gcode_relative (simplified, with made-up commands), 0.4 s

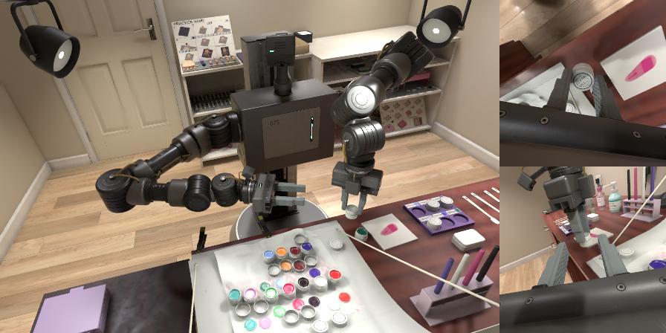R 458 -105 96, 45 89 0, 89 -45 -2, 42. L 511 21 59, 0 0 -100, 71 70 0, 30. Base. Camera 1029 -355 623, -81 17 -57, 26 96 -8

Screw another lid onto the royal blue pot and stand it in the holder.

T1 G91 G1 X5.4 Y11.5 Z-5.1
T2 G91 G1 X2.4 Y-4.3 Z17.0 A-0.2 B0.0 C46.2 S1.2
